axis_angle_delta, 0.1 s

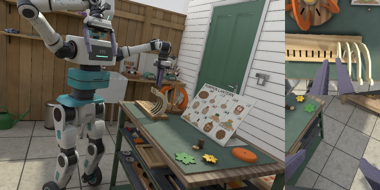R 442 -252 401, 49 -9 -87, -17 -99 0, 128. L 467 248 223, 0 1 -100, 94 -33 0, 16. Base. Camera 1191 -903 459, -57 78 -24, 77 61 16

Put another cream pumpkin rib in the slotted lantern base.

right position: 0.0 0.0 0.0; rotation: 0.81 -0.18 0.55 0.1
left position: 0.5 -3.0 -0.5; rotation: 0.00 0.00 -1.00 9.5
base: 0.0 0.0 0.0
